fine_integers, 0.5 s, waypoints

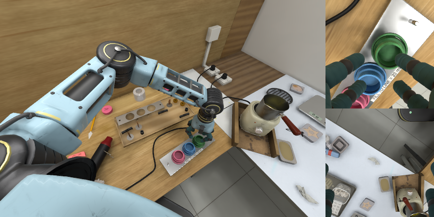R 271 -412 470, 0 0 -100, 0 100 0, 112, tips 19 -66 131, 19 66 131, -19 66 131, -19 -66 131. L 443 14 83, -1 0 -100, 6 -100 0, 33, tips 19 24 131, 19 -25 131, -19 -24 131, -19 25 131. Base. Head 26 51. Camera 121 30 628, 56 27 -78, 44 -90 0
27116,-41227,46970,-19,-31394,-40,11170,1858,-6584,13116,1857,6568,13122,-1857,6569,13122,-1857,-6568,13122,44267,1352,8318,31395,998,-230,3309,1871,2444,13055,1857,-2485,13079,-1857,-2436,13094,-1857,2467,13096,0,0,0,4502,8986

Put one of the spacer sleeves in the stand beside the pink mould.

27109,-41215,46981,-19,-31406,-8,11170,1858,-6583,13116,1857,6567,13123,-1857,6567,13123,-1857,-6567,13123,40371,13348,11406,30193,7331,-1742,2109,1871,2092,13005,1857,-1938,12977,-1857,-1681,12989,-1857,1713,12991,19,0,-1,4396,8939
